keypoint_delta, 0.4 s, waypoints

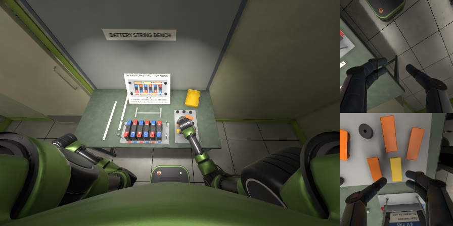R 97 891 364, -1 100 -1, 0 -1 -100, 40, tips 0 -29 145, 12 28 147, -12 28 147. L -560 782 98, 0 100 0, -64 1 -77, 40, tips 0 29 146, 12 -28 147, -12 -28 147. Base. Head 0 60. Camera 1834, 0 87 50, 100 0 0

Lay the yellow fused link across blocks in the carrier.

R500542499501500506501501497t500500500m500500500 L500500500496501497502501504t500500500i500500500m500500500 B500500500 E500500
